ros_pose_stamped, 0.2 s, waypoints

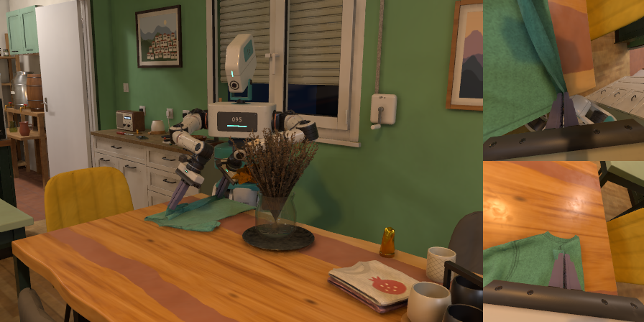R 642 -135 818, 24 -46 -85, -59 -77 25, 3. L 334 -32 790, -28 -45 -85, -45 -72 53, 4. Base. Camera 2194 561 1342, -95 -25 -20, -25 97 0
right_pose: {position: {x: 0.6418, y: -0.1351, z: 0.8182}, orientation: {x: 0.922, y: -0.279, z: 0.187, w: 0.194}}
right_gripper: {position: 0.0029}
left_pose: {position: {x: 0.3341, y: -0.0322, z: 0.7900}, orientation: {x: 0.924, y: -0.267, z: -0.075, w: 0.263}}
left_gripper: {position: 0.0038}
base: {forward: 0.0000, left: 0.0000, turn_left: 0.000}

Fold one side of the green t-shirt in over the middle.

right_pose: {position: {x: 0.6469, y: -0.1260, z: 0.7911}, orientation: {x: 0.917, y: -0.274, z: 0.176, w: 0.230}}
right_gripper: {position: 0.0000}
left_pose: {position: {x: 0.3367, y: -0.0283, z: 0.7859}, orientation: {x: 0.917, y: -0.265, z: -0.081, w: 0.287}}
left_gripper: {position: 0.0060}
